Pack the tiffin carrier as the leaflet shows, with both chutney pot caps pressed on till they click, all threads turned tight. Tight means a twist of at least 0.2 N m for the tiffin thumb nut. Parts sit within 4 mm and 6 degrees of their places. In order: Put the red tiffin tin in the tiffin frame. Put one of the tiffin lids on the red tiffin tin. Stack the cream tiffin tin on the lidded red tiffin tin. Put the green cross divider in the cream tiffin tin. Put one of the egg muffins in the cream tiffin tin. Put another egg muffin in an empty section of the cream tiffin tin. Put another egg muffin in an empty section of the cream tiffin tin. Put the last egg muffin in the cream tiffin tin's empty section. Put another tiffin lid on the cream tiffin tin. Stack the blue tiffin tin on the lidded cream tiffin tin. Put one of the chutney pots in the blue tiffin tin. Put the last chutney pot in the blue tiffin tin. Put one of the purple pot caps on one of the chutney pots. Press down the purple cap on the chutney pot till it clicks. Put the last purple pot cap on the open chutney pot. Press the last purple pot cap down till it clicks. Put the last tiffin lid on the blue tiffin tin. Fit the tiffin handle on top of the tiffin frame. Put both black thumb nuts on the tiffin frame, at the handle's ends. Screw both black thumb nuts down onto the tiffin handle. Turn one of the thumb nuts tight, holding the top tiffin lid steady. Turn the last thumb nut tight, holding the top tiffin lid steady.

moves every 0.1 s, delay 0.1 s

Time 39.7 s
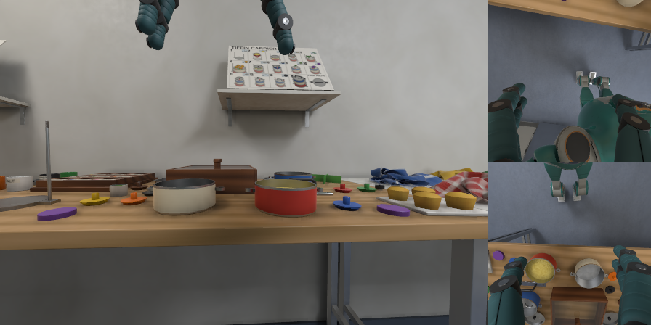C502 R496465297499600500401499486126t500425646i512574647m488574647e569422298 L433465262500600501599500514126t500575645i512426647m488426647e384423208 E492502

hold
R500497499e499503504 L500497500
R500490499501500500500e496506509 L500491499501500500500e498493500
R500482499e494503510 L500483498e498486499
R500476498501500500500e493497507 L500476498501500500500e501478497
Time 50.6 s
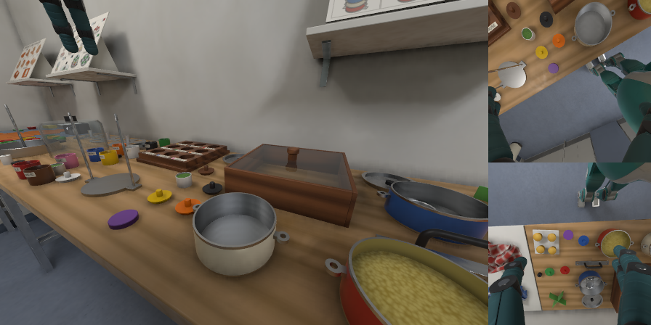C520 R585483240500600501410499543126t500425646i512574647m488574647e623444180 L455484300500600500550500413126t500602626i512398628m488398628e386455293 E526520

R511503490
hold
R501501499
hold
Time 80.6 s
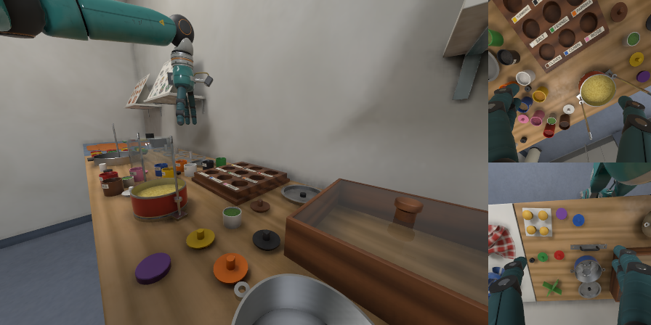C515 R587486205500600500430500572126t500425646i512574647m488574647e595446131 L459500379500600500514500401126t500582641i512419642m488419643e408456322 E546514

B521510499
hold
hold
hold
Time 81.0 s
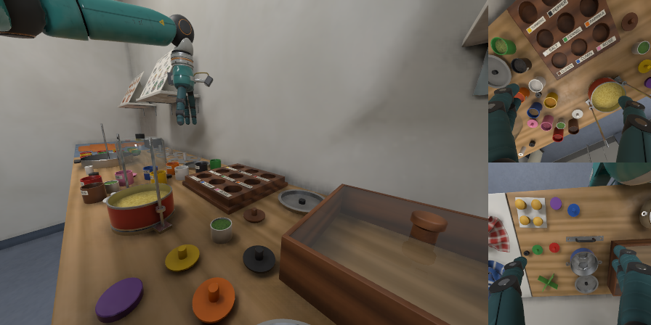C515 R587486205500600500430500572126t500425646i512574647m488574647e595446133 L459501379500600500514500401126t500582641i512419642m488419643e409456325 E546514

hold
hold
hold
hold
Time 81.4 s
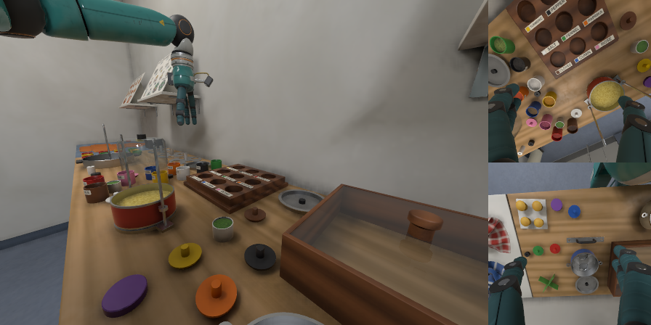C514 R587486205500600500430500572126t500425646i512574647m488574647e595446133 L459501379500600500514500401126t500582641i512419642m488419643e409456325 E546514

hold
hold
hold
L506502499t500496503i500504502m500506503
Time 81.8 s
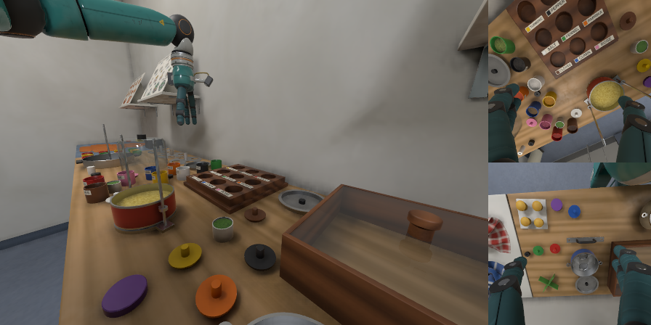C514 R587486205500600500430500572126t500425646i512574647m488574647e596446134 L459500379500600500514500401126t500582641i512419642m488419643e409456325 E546514

L512504496t500489504i500511504m500513504
L521508494t500489504
L529511492t500491502i500509503m500510502
L537514489t500497501i500513501m500513501
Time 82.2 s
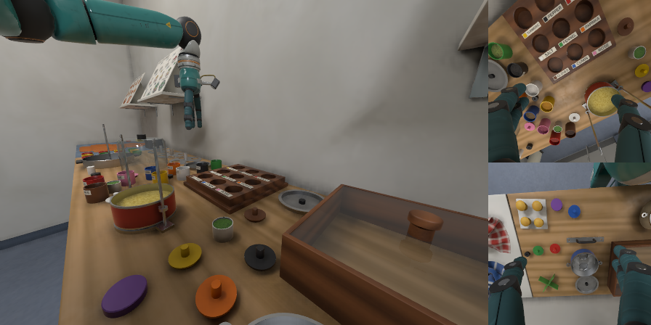C514 R587486205500600500430500572126t500425646i512574647m488574647e596446134 L466503377500600500514500401125t500572645i512429646m488430646e411457327 E546514

L543516488501499500500t500498500i500513500m500512500
L546517487t500493500i500511500m500511500
L546517486t500490500i500511500m500511500
L546518486t500490500i500512500m500511500
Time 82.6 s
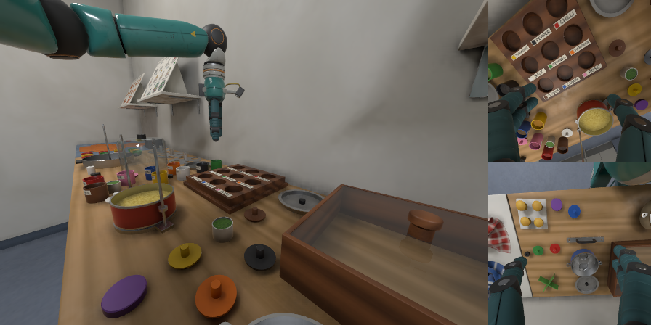C514 R587486205500600500430500572126t500425646i512574647m488574647e596446134 L485510371500600501515501401104t500565646i512443647m488444647e420462332 E546514

L546519487t500491500i500511500m500511500
L546519488501500501500t500492500i500512500m500511500
L546519488t500492500i500512500m500512500
L545519487t500491500i500512500m500512500
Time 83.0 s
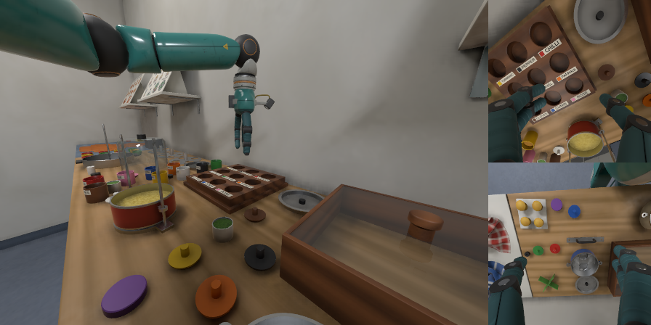C514 R587486205500600500430500572126t500425646i512574647m488574647e596446134 L505518365499600501515502401079t500554646i512458647m488458647e435468336 E546514

L544521488500499500500t500490500i500512500m500512500
L544522489t500490500i500512500m500512500
L544524490t500491500i500512500m500511500
L542526491t500489500i500506500m500506500
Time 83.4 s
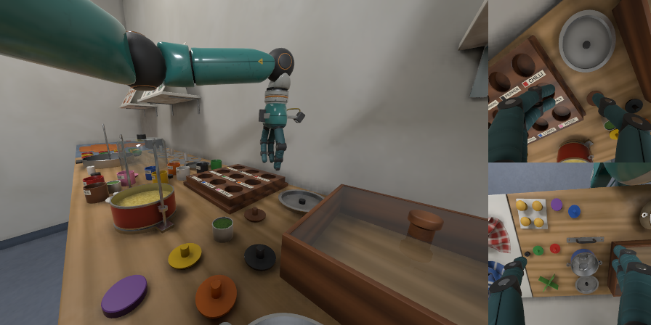C514 R587486205500600500430500572126t500425646i512574647m488574647e596446134 L525527360499600501516501401053t500542646i512472647m488473647e453474337 E546514

L540526492500500499500t500488500i500504500m500504500
L534524494t500488500
L526520496500500499500t500497499i500503499m500503499
L518514497t500491497i500508498m500508498
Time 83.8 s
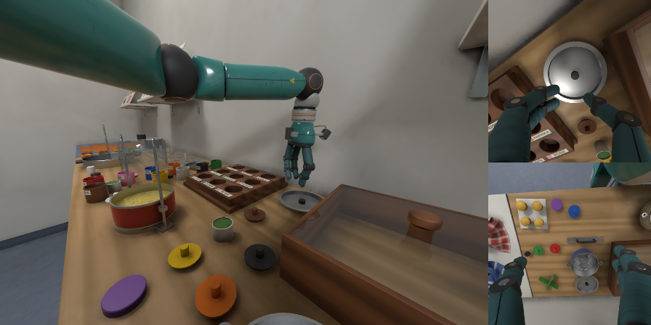C514 R587486205500600500430500572126t500425646i512574647m488574647e596446134 L541538357499600500516500401034t500529646i512477647m488478647e469480334 E546514

L511509498t500497499i500501499m500501499
L505504500500499500500t500490498i500505499m500505499
Lt500499501i500496501m500496501
L500500500t500498500i500501500m500501500
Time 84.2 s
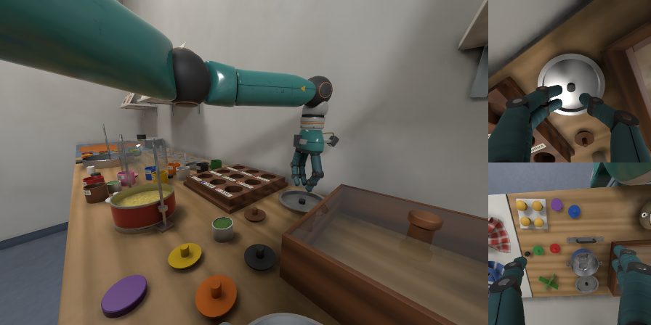C514 R587486205500600500430500572126t500425646i512574647m488574647e596446134 L545541357499600500517500401022t500521644i512482645m488482646e475482331 E546514

Lt500502501i500496501m500496501
Lt500501501
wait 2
L500504499
L499509498
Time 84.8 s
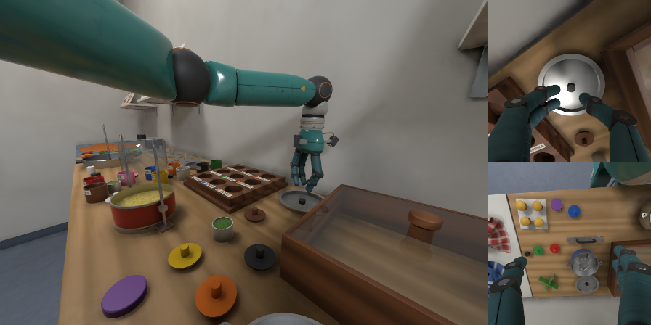C514 R587486205500600500430500572126t500425646i512574647m488574647e596446134 L545542357500600500517500401027t500523646i512478646m488479647e475482331 E546514

L499515497
L499519497
L499518498
L499514499500500499500
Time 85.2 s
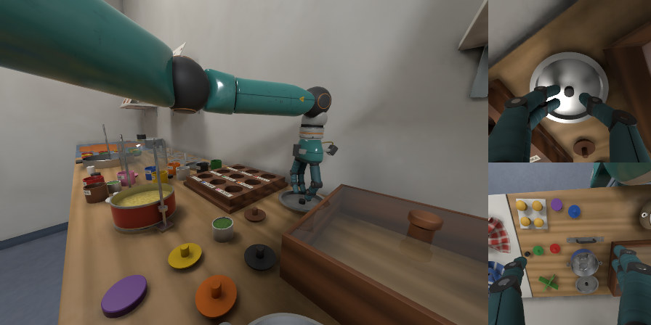C514 R587486205500600500430500572126t500425646i512574647m488574647e596446134 L545548355500600500517500401027t500523646i512478646m488479647e475485331 E546514

L500510500
L500507500
L500505500
hold
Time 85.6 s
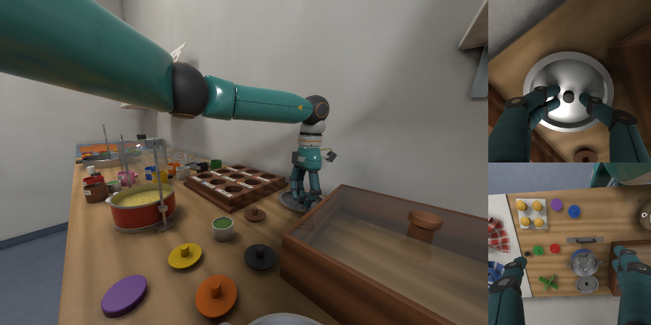C514 R587486205500600500430500572126t500425646i512574647m488574647e596446134 L545552355501600500517500401027t500523646i512478646m488479647e474488331 E546514

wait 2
L500501500t500495500i500504500m500505500
hold
Lt500495500i500505500m500505500
L499500500t500495500i500504500m500505500
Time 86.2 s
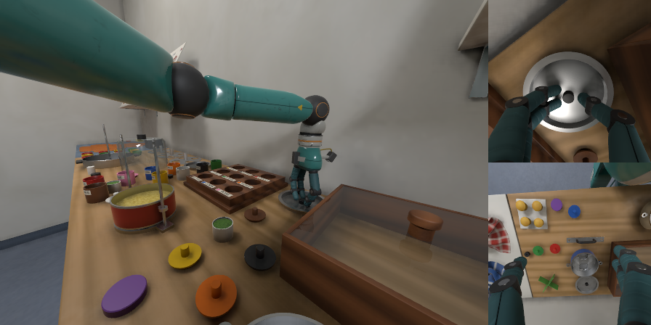C514 R587486205500600500430500572126t500425646i512574647m488574647e596446134 L545552355501600500517500401022t500520646i512481646m488482647e474488331 E546514

Lt500495500i500504500m500505500
Lt500495500i500504500m500505500
Lt500495500i500504500m500505500
Lt500500499i500505500m500500499
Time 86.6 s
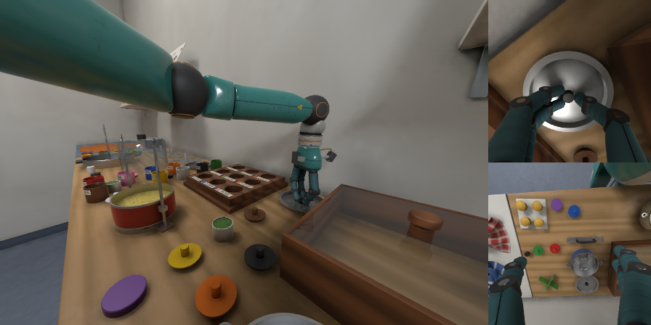C514 R587486205500600500430500572126t500425646i512574647m488574647e596446134 L545552355501600500517500401012t500515646i512485646m488486647e474488331 E546514

Lt500501499i500505500m500500499
Li500505500
Lt500496499i500500499m500503499
Lt500491498i500502499m500506499
Lt500490497i500503498m500506498
Li500504498m500506498
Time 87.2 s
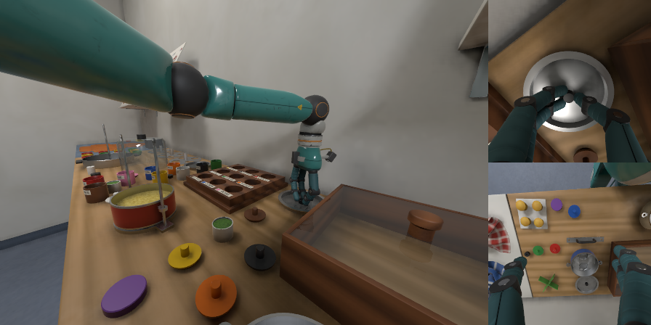C514 R587486205500600500430500572126t500425646i512574647m488574647e596446134 L545552355501600500517500401009t500514645i512489646m488487647e474488331 E546514

Lt500494498
L500496501i500503499
L500490500
L497482500
L493477500
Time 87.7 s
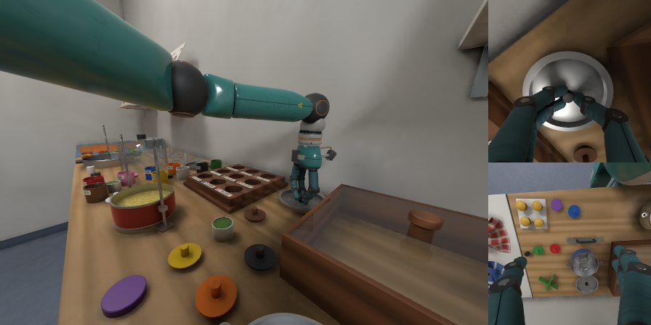C514 R587486205500600500430500572126t500425646i512574647m488574647e596446134 L545550355500600500517500401008t500513646i512489646m488487647e474487331 E546514

L483471500
L473467500500500501500t500493497i500504498m500507497
L465465500t500492497i500505498
L462466499m500508497
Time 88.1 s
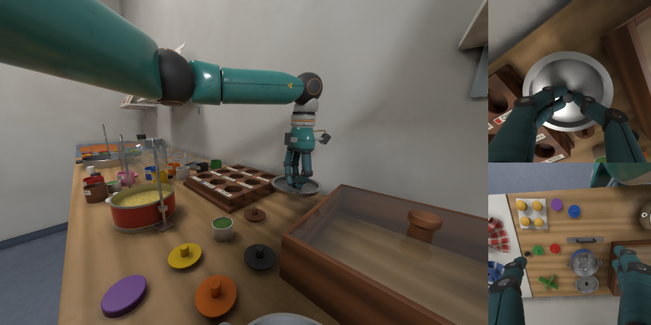C514 R587486205500600500430500572126t500425646i512574647m488574647e595446133 L537538355500600501517501401008t500513646i512489646m488487647e466481335 E546514

L460467498
L458468498499500500500
L457469497
L456471497498500499500
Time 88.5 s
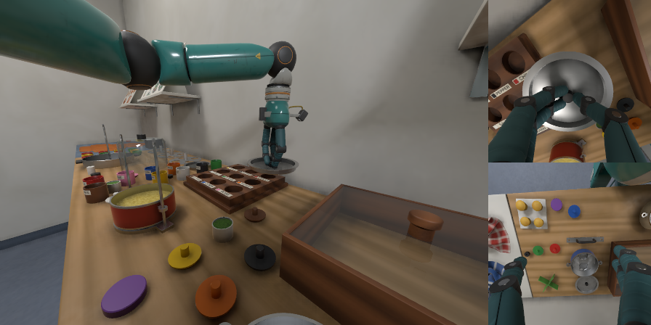C514 R587486205500600500430500572126t500425646i512574647m488574647e595446133 L520523355500600501517501401008t500513645i512490646m488487646e448473337 E546514

L455472497
L455472496498500499500
L455473495
L453475495
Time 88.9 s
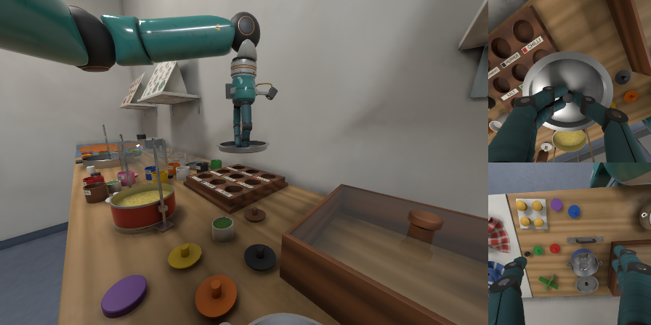C514 R587486205500600500430500572126t500425646i512574647m488574647e596446133 L500511353502600499517499401008t500513645i512490646m488487646e428465334 E546514

L452478495498500500500
L452479494498500499500
L451483492
L450487490
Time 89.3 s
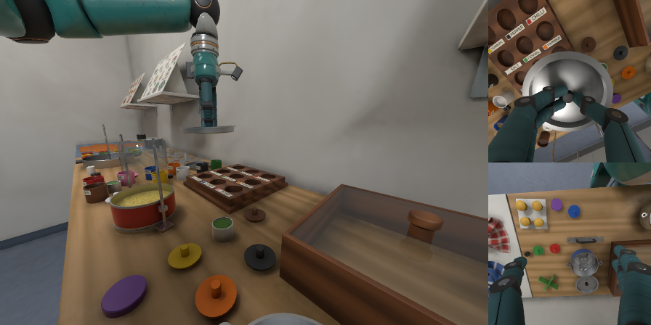C514 R587486205500600500430500572126t500425646i512574647m488574647e596446133 L479501350503600498517497401008t500513645i512490646m488487646e409456325 E546514

L451494487
L453500486501500501500e467475458
L459505487e474481462
L467507488501500501500
